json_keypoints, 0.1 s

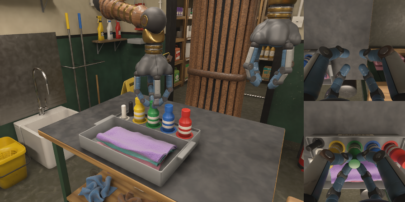R 635 2 139, 0 0 -100, 71 71 0, 22, tips 0 -21 178, 21 0 178, 0 21 178, -21 -1 178. L 515 340 248, 0 0 -100, -70 71 0, 40, tips 0 30 179, 30 0 179, 0 -30 178, -30 0 179. Base. Camera 1231 398 428, -77 -52 -37, -56 83 0
{"right": {"points": [635.1, 2.0, 259.1, 620.0, -13.0, 139.2, 649.8, 16.6, 139.1], "thumb": [0.0, -20.7, 177.6], "index": [20.8, 0.4, 178.1], "middle": [-0.1, 21.0, 177.9], "ring": [-20.9, -0.8, 178.0]}, "left": {"points": [515.1, 339.8, 368.1, 493.6, 361.2, 248.1, 536.0, 318.5, 248.0], "thumb": [0.0, 30.0, 178.6], "index": [30.1, -0.1, 179.4], "middle": [-0.5, -29.7, 178.5], "ring": [-29.8, 0.2, 178.7]}, "base": [0.0, 0.0, 0.000]}

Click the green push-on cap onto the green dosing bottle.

{"right": {"points": [634.4, 1.8, 264.4, 624.9, -7.9, 144.4, 644.1, 11.3, 144.4], "thumb": [0.0, -0.4, 165.8], "index": [-10.4, -0.1, 158.1], "middle": [-0.2, -11.0, 157.4], "ring": [10.0, 0.2, 157.9]}, "left": {"points": [514.5, 339.7, 368.4, 493.3, 361.2, 248.5, 535.5, 318.6, 248.4], "thumb": [0.0, 30.1, 178.6], "index": [30.0, -0.1, 179.4], "middle": [-0.4, -29.4, 178.3], "ring": [-29.9, 0.3, 178.7]}, "base": [0.2, 0.0, 0.000]}
